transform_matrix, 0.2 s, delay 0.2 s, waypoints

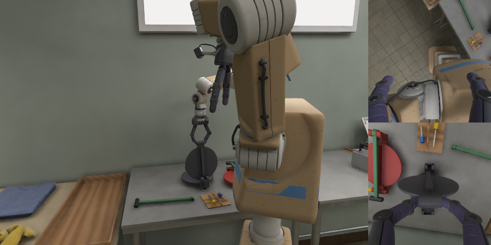R 354 -309 1136, 0 0 -100, 78 63 0, 30, tips 0 -23 145, 0 23 146. L 130 223 1407, 14 0 -99, 0 -100 0, 126, tips 0 75 146, 0 -74 147. Base. Camera 1 801 1473, 37 -91 -19, -93 -37 -3
right matrix: -0.627 0.779 -0.001 0.354 0.779 0.627 0.001 -0.309 0.001 0.000 -1.000 1.136; gripper: 0.030; thumb: 0.000 -0.023 0.145; index: 0.000 0.023 0.146
left matrix: 0.991 0.003 0.137 0.130 0.003 -1.000 0.002 0.223 0.137 -0.002 -0.991 1.407; gripper: 0.126; thumb: 0.000 0.075 0.146; index: 0.000 -0.074 0.147
base: 0.000 0.000 0.000

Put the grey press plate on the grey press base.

right matrix: -0.627 0.779 -0.003 0.380 0.779 0.627 0.002 -0.337 0.004 -0.001 -1.000 1.125; gripper: 0.015; thumb: 0.000 0.007 0.131; index: 0.000 -0.019 0.123
left matrix: 0.991 0.003 0.136 0.130 0.003 -1.000 0.000 0.224 0.136 0.000 -0.991 1.406
base: -0.001 0.000 0.000
